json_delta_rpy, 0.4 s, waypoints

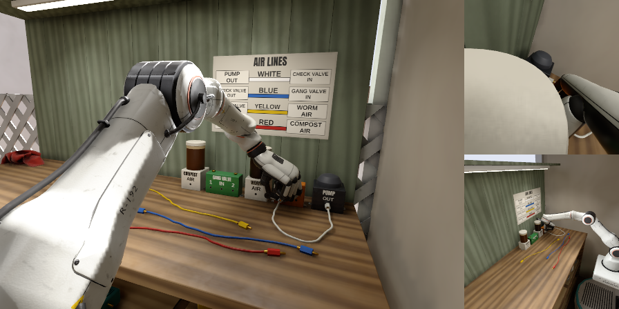R 804 -113 19, 20 0 -98, -1 -100 0, 0, tips 24 50 156, 27 76 158, 10 64 89, -14 62 79, -32 59 72. Base. Camera 1 -210 329, 93 32 -19, 34 -94 4

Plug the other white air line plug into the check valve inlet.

{"arm": {"position": {"x": -1.1, "y": -0.3, "z": -0.6}, "rotation": {"roll": 0.0, "pitch": 0.1, "yaw": -0.1}, "grip": 0.02, "thumb": {"thumb_x": -0.3, "thumb_y": -2.5, "thumb_z": 0.1}, "index": {"index_x": -0.2, "index_y": 3.1, "index_z": 0.0}, "middle": {"middle_x": 0.0, "middle_y": 0.0, "middle_z": -1.0}, "ring": {"ring_x": -0.1, "ring_y": 0.2, "ring_z": -0.7}, "little": {"little_x": 0.7, "little_y": 0.0, "little_z": 0.4}}, "base": {"forward": -0.2, "left": 0.0, "turn_left": 0.0}}
